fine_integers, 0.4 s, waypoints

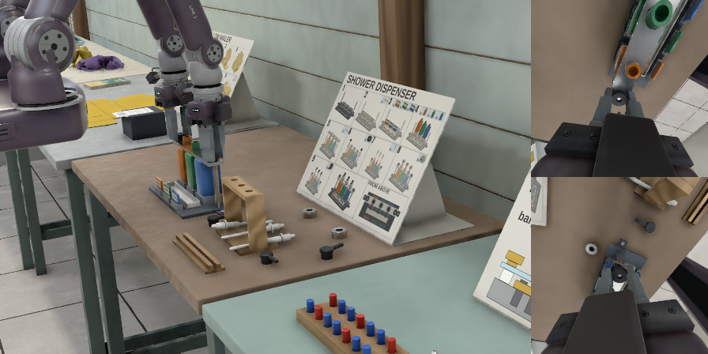R 415 -76 131, 0 0 -100, -83 -56 0, 27. L 414 164 131, 0 0 -100, -98 -20 0, 27. Base. Camera -171 -1864 615, 35 89 -28, 92 -39 -7
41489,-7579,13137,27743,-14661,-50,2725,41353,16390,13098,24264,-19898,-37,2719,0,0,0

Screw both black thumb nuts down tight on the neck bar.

41498,-7455,13157,23426,-20871,-61,0,41341,16569,13116,18760,-25151,-99,29,4,-6,0
